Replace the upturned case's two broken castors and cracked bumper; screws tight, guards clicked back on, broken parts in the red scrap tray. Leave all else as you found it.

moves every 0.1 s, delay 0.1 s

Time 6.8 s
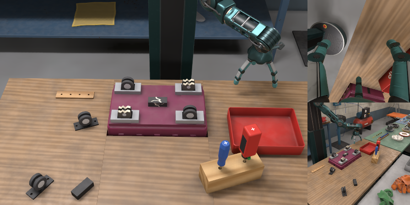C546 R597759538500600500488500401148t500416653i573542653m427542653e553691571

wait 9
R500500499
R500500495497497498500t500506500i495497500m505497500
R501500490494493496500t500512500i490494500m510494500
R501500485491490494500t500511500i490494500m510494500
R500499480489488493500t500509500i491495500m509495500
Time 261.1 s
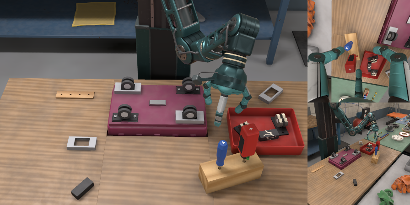C546 R544704442493600495533507594082t500450652i543525653m458524653e528694499

R453509511501510500500
R453516510501515500500
R453521510500517499500
R452523510500516499500
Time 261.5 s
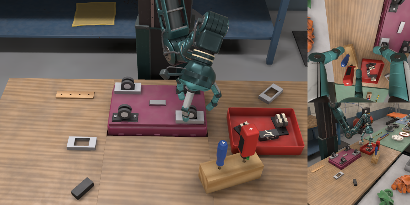C546 R524706446493600497546506589082t500450652i543525653m458524653e517699504

R452524511500516500500
R452525511500516500500
R452525511500516499500
R452525510500516499500
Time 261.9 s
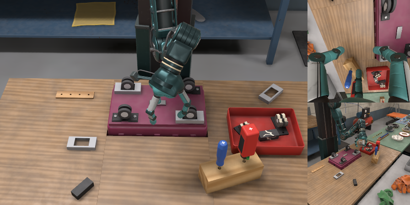C546 R503716451494600498566505575082t500450652i543525653m458524653e507704513

R452525510500516500500
R452525511500515500500
R452525511500515499500
R452525511499516499500
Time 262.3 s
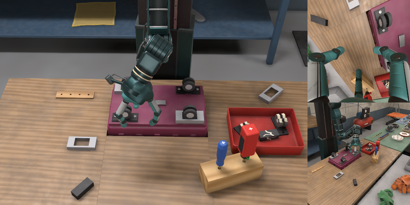C546 R483727455496600499581503558082t500450652i543525653m458524653e501706521

R452524510499516500500
R452524511500516500500
R452524510500516500500
R452525510500516500500
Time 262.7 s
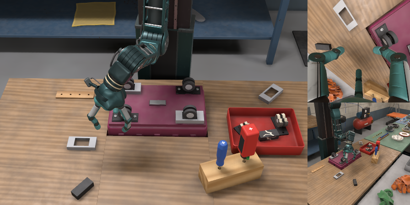C546 R462738460498600500593502537082t500450652i543525653m458524653e498706525

R452524510500516500500
R452524510500515500500
R456522509500514500500
R462519508500513500500
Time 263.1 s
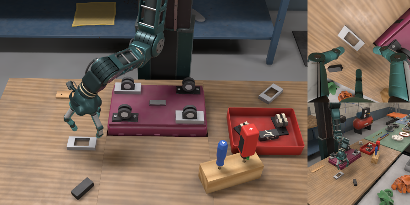C546 R442748465500600500599500515082t500450652i543525653m458524653e493705522

R470515506500510500500
R478511504500507501500
R487506502500504501500
hold
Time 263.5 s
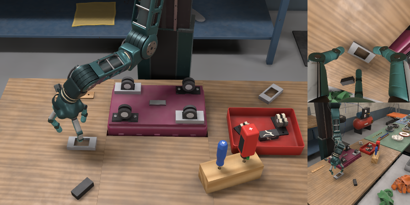C546 R429755468501600500600499500082t500450652i543525653m458524653e487704519

hold
hold
R500500500
hold
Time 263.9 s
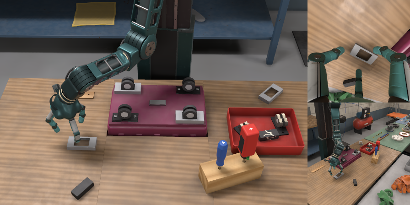C546 R427756468500600500600500498082t500450652i543525653m458524653e486704518

hold
R501501500m501500500
R502507498t500505500i496497500m504497500
R503515496
R504523495500501500500t500505500i496497500m504497500
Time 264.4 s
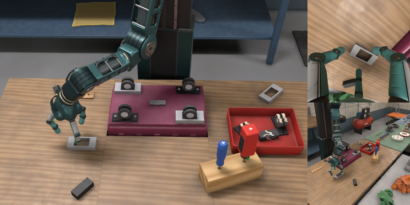C546 R428758467500600500600500498077t500453652i541524653m460523653e487704518

R504527495t500505500i496497500m504497500
R503524496t500505500i496497500m505497500
R501517498t500504500i495497500m505497500
R500509500t500504500i495497500m505497500
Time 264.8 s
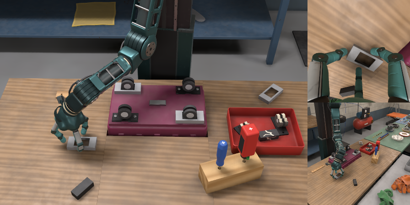C546 R429768465500600500600500497065t500459652i536521653m465520653e487703517

Rt500504500i495497500m505497500
Rt500504500i495497500m505497500
Rt500504500i495497500m505497500
Rt500504500i500500499m500500499
Rt500511497i485491494m515491494
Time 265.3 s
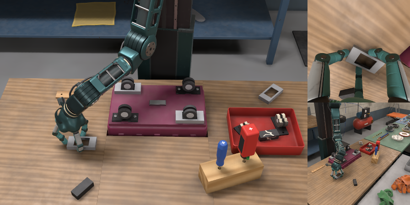C546 R429770466500600500600500497055t500464652i531518653m470517653e486703517

Rt500522491i470483485m530483484
Rt500530486i460477476m540477475
hold
hold
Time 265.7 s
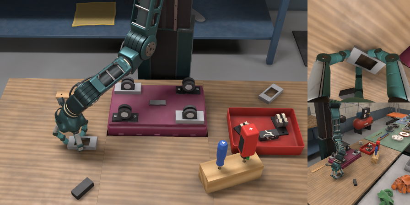C546 R429770465500600500600500497049t500468651i530517652m472516652e487703517

R502489501
R505476502
R513466506
R521461512
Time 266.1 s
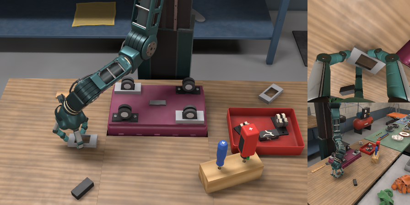C546 R430765466500600500600500497049t500468651i529517652m472516652e487704518

R526458514
R528458515
R530463516501499500500
R534469518i461479476m539479476
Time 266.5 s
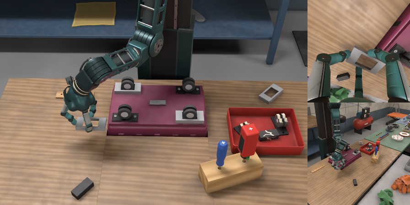C546 R440748471500600499600500497049t500468651i529517652m472516652e493706524

R539480521i461479476m539479476
R542490523i461479476m539479476
R539497522i461479476m539479476
R532500518i461479476m539479476
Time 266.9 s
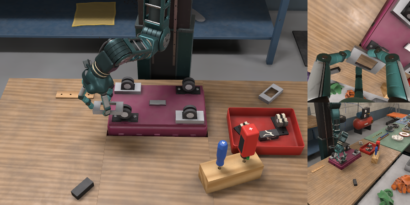C546 R456738480499600500600501498049t500468651i529517652m472516652e500707534

R522504512i460479476m539480476
R512507506i460479476m539480476
R505506502i460479476m539480476
Ri460480476m539480476
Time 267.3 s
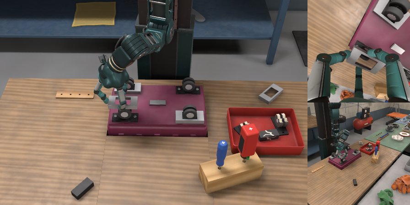C546 R466739485499600500600501498049t500468651i529517652m472516652e504707542

Ri460480476m539480476
Ri460480476m539480476
Rt500527488i460480476m540480476
Ri460480476m540480476
Ri460480476m540480476
Ri460480476m540481476
Ri460480476m540481476
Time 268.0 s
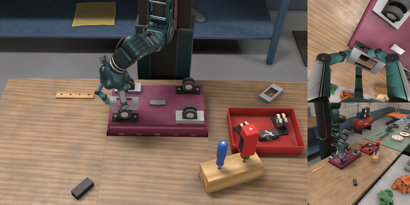C546 R466740485500600500600500498049t500468651i529517652m472516652e504707543

Ri460480476m540481476
R500501500i460481476m540481476
R500506500i460481476m540481476
R501513500501499499500i460481476m540481476
R501519500i460481476m540481476
R500523499501500499500i460481476m540481476
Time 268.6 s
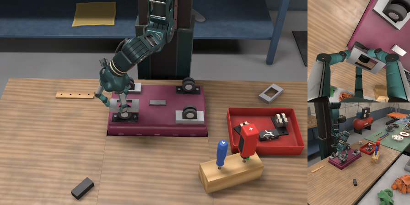C546 R466744485500600501600500499049t500468651i529517652m472516652e504707543

R500524499i459481476m540481476
R500521499501500499500i459481476m540481476
R499516499503500498500i459481476m540481476
R498510498505500498500i459481476m540481476
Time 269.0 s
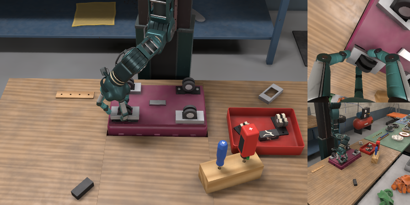C546 R466753485502600503600498499049t500468651i529517652m472516652e505707545

R498507498504500499500i459481476m540481476
R499505499i459481476m541482476
R502503501i459481476m541482476
R503501503i459481476m541482476
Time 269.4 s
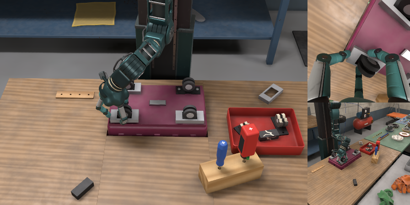C546 R466756485503600508600497499049t500468651i529517652m472516652e504707542

R503502503497500501500i459481475m541482475
R502505503495500502500i459481475m541482475
R502508502495500502500t500526488i459481475m541482475
R502511501497500501500i459481475m540482476
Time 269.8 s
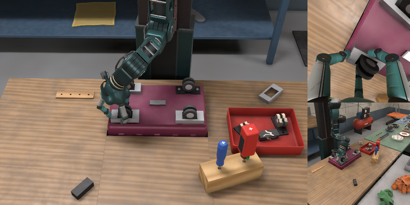C546 R466757485501600502600499499049t500468651i529517652m472516651e505707545

R501514500i459481476m540482477
R501517500t500528487i462478477
R501517500
R502515500
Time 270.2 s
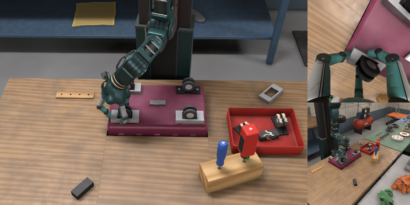C546 R466758485500600500600500499047t500470649i529517651m472516651e505707546

R503510500t500525489i462478478
R503504500
R503501500
R503499500
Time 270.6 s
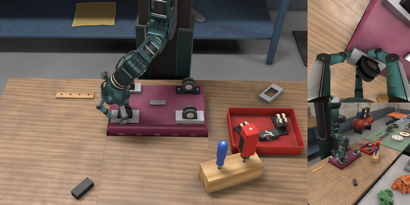C546 R466758485500600500600500498047t500471649i530517651m472516651e505707546

R503498500
hold
hold
R501500500500500500500
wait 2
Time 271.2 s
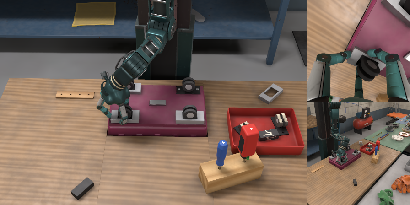C546 R466757485500600501600500499047t500471649i530517652m472516651e505707547

hold
R500500500500500500500
hold
hold
hold
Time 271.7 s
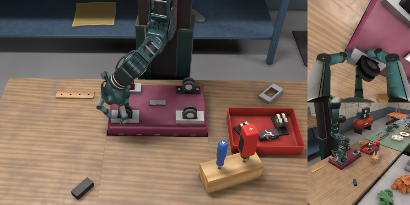C546 R466757485500600500600500498047t500471649i530517652m472516651e505707547

R502499500t500518493i471483486m528484486
R503499500500499499500t500505498i491495497m509495497
Rt500499500i501500500m500500501
R502499500500500500500t500499500m499500500
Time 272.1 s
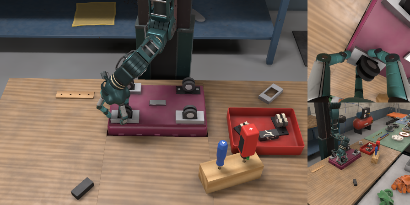C546 R466757485500600500600500499049t500469650i530518652m471517652e505707547

Rt500499500i501501500m499501500
R502498500t500499500i501501500
R502488500t500495500i504502500m495503499
R500476500t500492501i505503500m493504500
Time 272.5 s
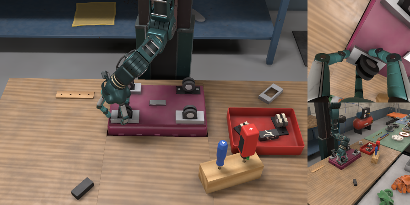C546 R466756485500600501600500499055t500466650i533519652m469518652e505707547

R499463498500495500500t500492502i504502500
R497459493500489500500t500495502m497502501
R492473480500485500500
R486493468501485500500
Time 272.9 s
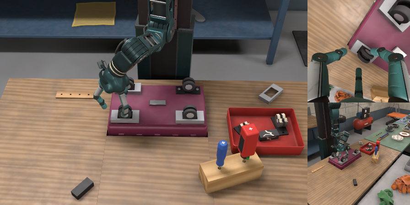C546 R465742483500600500600500509068t500458652i537521652m463522653e504707544

R483506458500485500500m501500500
R481511454500485500500
R481513453500485500500
R481513453499485500500
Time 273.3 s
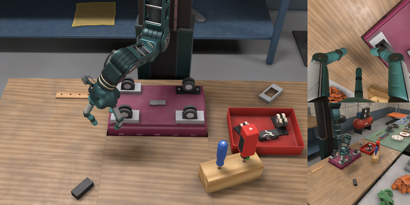C546 R458744466500600501595499531068t500457652i537521652m463521653e499707530

R481512453499485500500
R480512453499485500500
R480513452498485500500
R481513452498485500500
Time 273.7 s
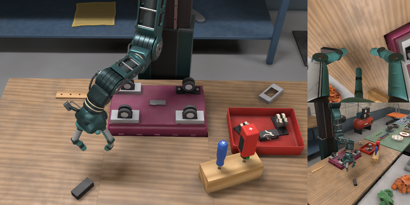C546 R450749446500600501586499551068t500457652i537521652m463521653e492704515

R481513453499485501500
R481512454499485501500
R484511460499487500500
R487509466499490500500
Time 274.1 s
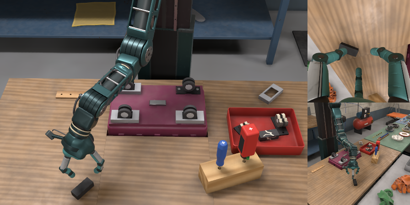C546 R442754426500600501572499569068t500457652i537521652m463521653e484696499

R490508475499492500500
R493505483498494500500
R496502492
hold
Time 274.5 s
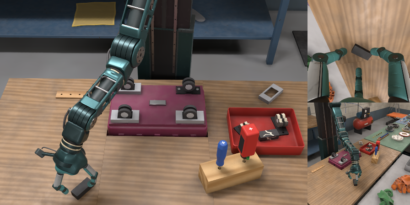C546 R438757416500600500565500576068t500457652i537521652m463521653e478688489

R500500500
hold
hold
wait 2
R501513500501500500500t500505500i496498501m505497500
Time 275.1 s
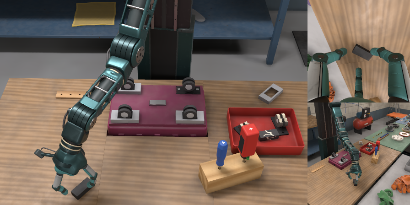C546 R438757416500600499565500576068t500457652i537521652m463521653e478688488

R502525500
R502529500t500505500i496498500m505497500
R500524500t500505500i495497500m505497500
R500514500t500505500i495497500m505497500
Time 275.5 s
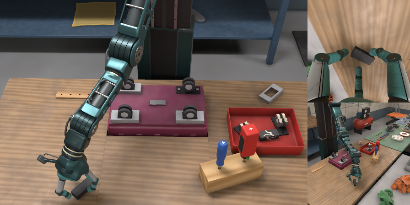C546 R438765416500600500565500576059t500462653i533519653m468519653e477685485

Rt500505500i495497500m505497500
Rt500505500i495497500m505497500
Rt500505500i495497500m505497500
Rt500505500i495497500m505497500
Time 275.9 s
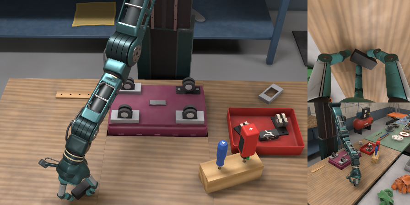C546 R438769416500600500565500576046t500469653i528516653m473515653e476683483

Rt500505500i495497500m505497500
Rt500505500i495497500m505497500
Rt500505500i495497500m505497500
Rt500511496i485492493m515492493
